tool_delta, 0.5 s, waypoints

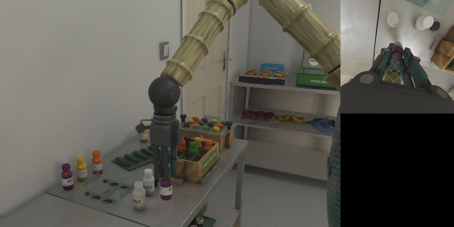R -19 446 871, 0 100 0, 47 0 88, 23. Base. Camera 1399, 0 30 95, 100 1 0

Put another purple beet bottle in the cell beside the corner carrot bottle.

R501651448500500500495 B500500500
